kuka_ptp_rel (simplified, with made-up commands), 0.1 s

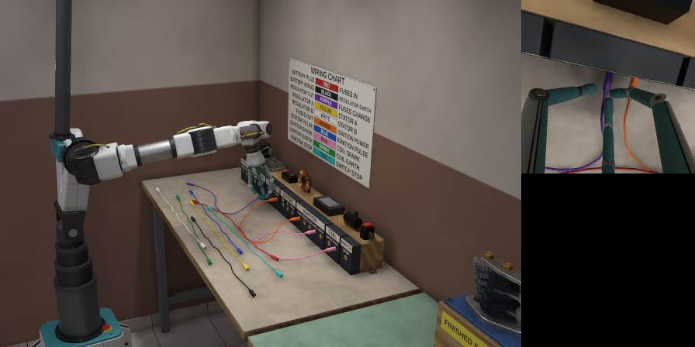R joints 108 19 -112 53 -83 76 -35, 772 -126 54, 20 -12 -97, -38 -93 3, 17, tips 0 -27 200, 7 5 200, -7 5 200. Torso joints 263. Base. Camera -322 -2151 997, 44 83 -34, 88 -47 0

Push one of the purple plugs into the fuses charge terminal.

PTP_REL {A1 1.46, A2 1.35, A3 0.17, A4 3.26, A5 -0.36, A6 0.18, A7 0.02}
GRIP(17.0)
